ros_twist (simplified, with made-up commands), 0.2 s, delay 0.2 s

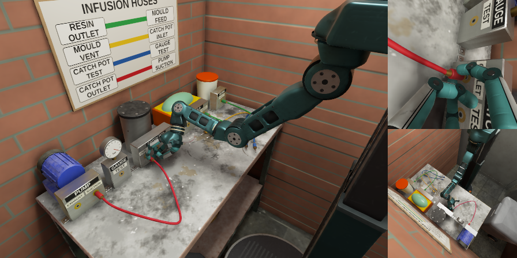R 578 214 50, 39 64 -66, 91 -18 37, 25, tips 0 30 107, 15 9 149, -13 8 149. Base. Camera -16 649 705, 53 -63 -57, -77 -64 0

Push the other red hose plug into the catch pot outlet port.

twist: {linear: {x: 0.007, y: 0.001, z: 0.001}, angular: {x: 0.00, y: 0.00, z: 0.00}}
gripper: {position: 0.010}
thumb: {thumb_x: 0.000, thumb_y: 0.000, thumb_z: 0.000}
index: {index_x: 0.000, index_y: 0.000, index_z: 0.000}
middle: {middle_x: 0.000, middle_y: 0.000, middle_z: 0.000}
cmd_vel: {linear: {x: 0.000, y: 0.000}, angular: {z: 0.00}}
